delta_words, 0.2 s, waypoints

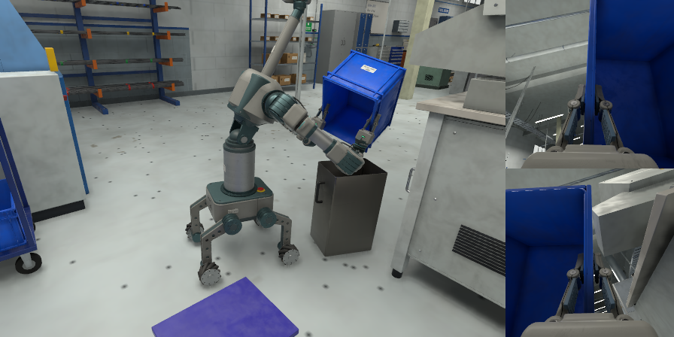R 601 339 1437, 32 -95 1, 72 23 -65, 12. L 412 339 1672, 32 -95 0, 72 24 -66, 12. Base. Camera 1135, 1 40 92, 100 -2 0

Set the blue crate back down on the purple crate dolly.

R right 6 up 4 away 1 tipnear 1 cw 1 tipleft 1 close 11 L right 4 up 3 away 3 tipnear 2 tipleft 2 close 12 B500500500
